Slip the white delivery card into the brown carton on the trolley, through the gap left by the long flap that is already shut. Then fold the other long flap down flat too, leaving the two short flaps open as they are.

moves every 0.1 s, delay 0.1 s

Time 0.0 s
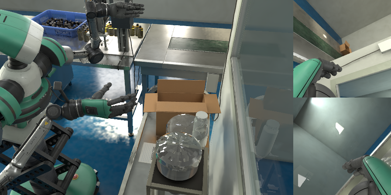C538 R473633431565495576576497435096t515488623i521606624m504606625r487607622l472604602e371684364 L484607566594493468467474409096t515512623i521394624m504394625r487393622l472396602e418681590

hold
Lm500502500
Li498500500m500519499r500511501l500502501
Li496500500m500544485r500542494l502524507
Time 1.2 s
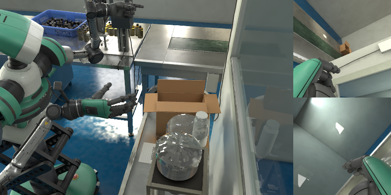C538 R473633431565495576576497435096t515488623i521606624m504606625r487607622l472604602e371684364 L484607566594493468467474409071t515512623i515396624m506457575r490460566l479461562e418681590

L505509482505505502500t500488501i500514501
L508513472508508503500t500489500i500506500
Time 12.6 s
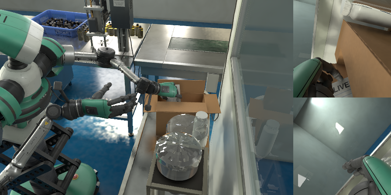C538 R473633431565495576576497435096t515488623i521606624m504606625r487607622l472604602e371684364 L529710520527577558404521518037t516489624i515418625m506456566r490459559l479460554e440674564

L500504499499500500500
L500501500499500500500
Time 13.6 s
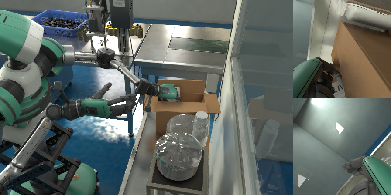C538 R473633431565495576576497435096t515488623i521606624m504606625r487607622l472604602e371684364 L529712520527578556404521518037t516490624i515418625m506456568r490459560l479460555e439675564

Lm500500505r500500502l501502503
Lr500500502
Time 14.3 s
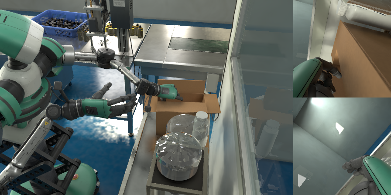C538 R473633431565495576576497435096t515488623i521606624m504606625r487607622l472604602e371684364 L529712520527578556404521518051t515498624i515409625m506456574r490460565l479461559e439675565

L499471504492502495500
L499462506488503494500
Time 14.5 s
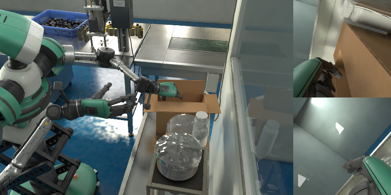C538 R473633431565495576576497435096t515488623i521606624m504606625r487607622l472604602e371684364 L529708520529580553404523518051t515498624i515409625m506456574r490460566l479461559e439674567

L500455508485504493500
L502453511484505493500e488486526
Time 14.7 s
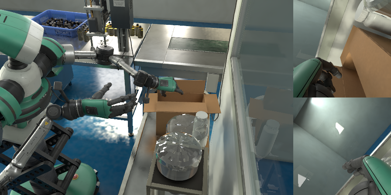C538 R473633431565495576576497435096t515488623i521606624m504606625r487607622l472604602e371684364 L529701521534582546406529518051t515498624i515409625m506456574r490460566l479461559e437673571

L505455513484505492500e488486524
L507461513485504492500
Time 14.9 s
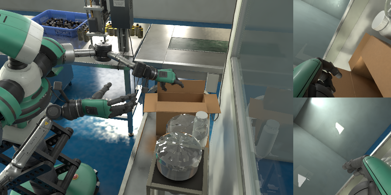C538 R473633431565495576576497435096t515488623i521606624m504606625r487607622l472604602e371684364 L529692522540585535408536517051t515498624i515409625m506456574r490460566l479461559e435670576

L508469513486503493500
L507476510489503495500
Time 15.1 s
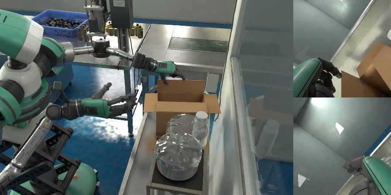C538 R473633431565495576576497435096t515488623i521606624m504606625r487607622l472604602e371684364 L531683525545585525411543516051t515498624i515409625m506456574r490460566l479461559e432668580

L506484508493502497500
L503491504496501498500
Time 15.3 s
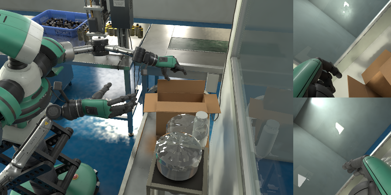C538 R473633431565495576576497435096t515488623i521606624m504606625r487607622l472604602e371684364 L533678527549585517413547514051t515498624i515409625m506456574r490460566l479461559e430667583

L501496502
hold
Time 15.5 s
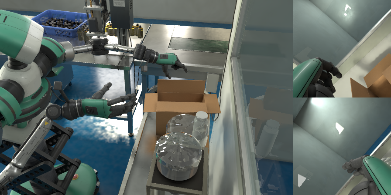C538 R473633431565495576576497435096t515488623i521606624m504606625r487607622l472604602e371684364 L534676527551585514414549513051t515498624i515409625m506456574r490460566l479461559e430667584

hold
L500500505498501499500
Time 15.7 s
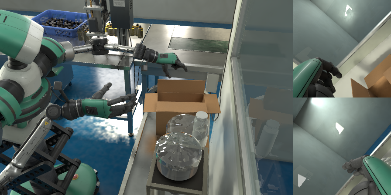C538 R473633431565495576576497435096t515488623i521606624m504606625r487607622l472604602e371684364 L534676528551585513414549513051t515498624i515409625m506456574r490460566l479461559e430667584

L500501512496502498500
L500502522493502497500
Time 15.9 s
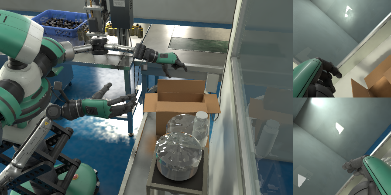C538 R473633431565495576576497435096t515488623i521606624m504606625r487607622l472604602e371684364 L534676529552585511415550513051t515498624i515409625m506456574r490460566l479461559e429667585

L500504529490503495500
L500510532488503494500
